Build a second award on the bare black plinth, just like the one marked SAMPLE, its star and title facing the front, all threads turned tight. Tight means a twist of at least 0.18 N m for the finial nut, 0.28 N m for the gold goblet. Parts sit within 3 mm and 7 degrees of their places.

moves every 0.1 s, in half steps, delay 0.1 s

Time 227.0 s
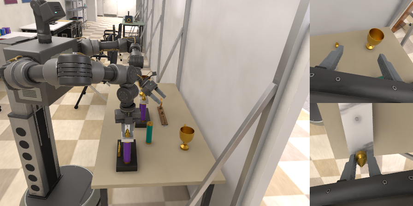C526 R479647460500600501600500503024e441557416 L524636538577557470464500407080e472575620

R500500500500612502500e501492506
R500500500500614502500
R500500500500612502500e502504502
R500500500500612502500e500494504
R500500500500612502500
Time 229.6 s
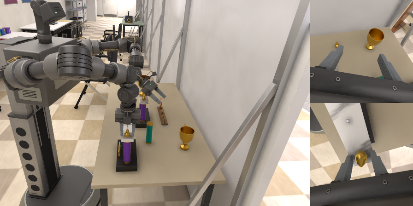C526 R479647460500600500598500522040e441550420 L524636538577557470464500407080e472575620

R500498500500388500500e500496502
R500500500502390500500
R500502500502390500500
R500500498500388500500e500500498
R498498500500388498500
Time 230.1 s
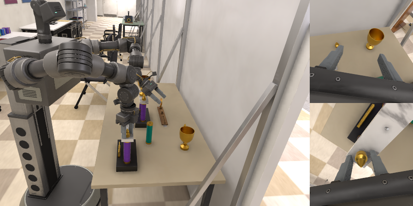C526 R480647460499600501536500593040e441549421 L524636538577557470464500407080e472575620

R498500500500390500500
R500500500500388500500e500502498
R500500500502390500500
R500500500502388500500
R500498500500388498500e500500500
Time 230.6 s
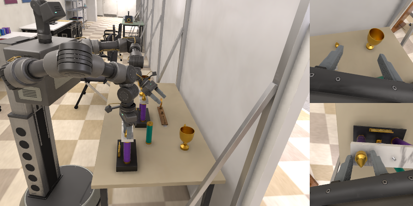C526 R479647460499600501443499582040e441548421 L524636538577557470464500407080e472575620

R500498500500390498500
R500500500500398500500
R500500500500432500500
R500500500500472500500
hold
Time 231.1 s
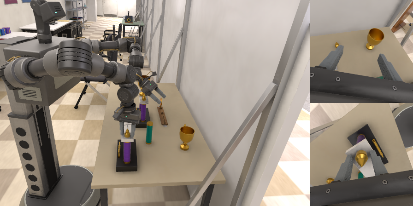C526 R479647460500600500402500518040e441548421 L524636538577557470464500407080e472575620

R500500500
hold
hold
R500500500500500500460
hold
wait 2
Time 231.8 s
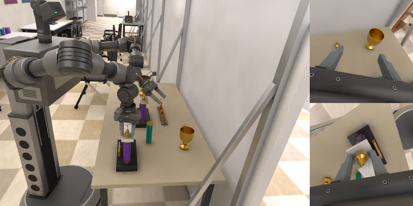C526 R479647460500600500402500518031e441548421 L524636538577557470464500407080e472575620

hold
hold
R500498500500508500500
R500498500500546500500
R500498500500588500500
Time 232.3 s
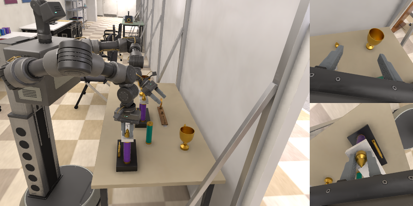C526 R479647460500600500404500529024e441548421 L524636538577557470464500407080e472575620

R500498500500614500500
R500498500500618502500
R500498500500618502500e501516492
R500498500500620500500
R500498500500620500500
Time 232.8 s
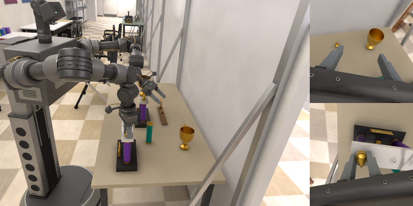C526 R479647460500600500474499597024e441553418 L524636538577557470464500407080e472575620

R500498500500618500500
R500498500500620502500e502512496
R500498500500620502500
R500498500498618502500e500496502
R500498500498618500500e500494504
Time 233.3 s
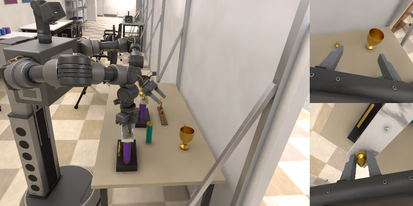C526 R479647460500600501570500572024e441557416 L524636538577557470464500407080e472575620

R500500502498620500500
R500500502500620500500e500496504
R500500502500618500500
R500500502500614502500e500500500
R500498502500596502500
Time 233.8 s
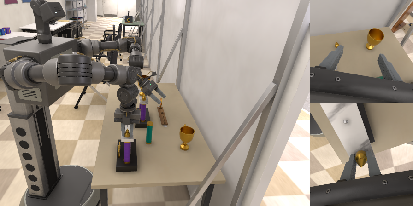C526 R479647460500600500597500477024e441557416 L524636538577557470464500407080e472575620

R500500502500576502500e501490506
R500500502500558500500
R500500500500544500500
R500498500500524500500
hold
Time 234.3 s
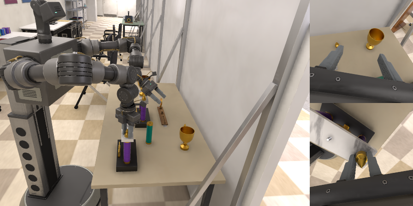C526 R479647460500600500577500436026e441556417 L524636538577557470464500407080e472575620

hold
R500500500500502500500
hold
R500500500500526500500
R500500500500566500500e500504498
R500500500500598500500e500500500
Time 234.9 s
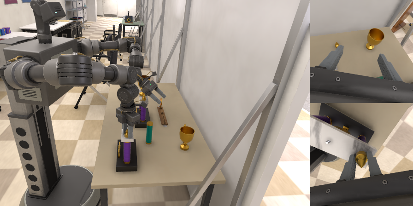C526 R479647460500600500563500422027e442557416 L524636538577557470464500407080e472575620

R498498500500610502500e501492506
R498498500500588502500
R500498500500546500500
hold
hold
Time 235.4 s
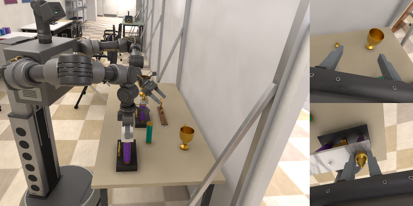C526 R479647460500600500510500400025e442556417 L524636538577557470464500407080e472575620

hold
R500500500500502500515
hold
hold
hold
hold
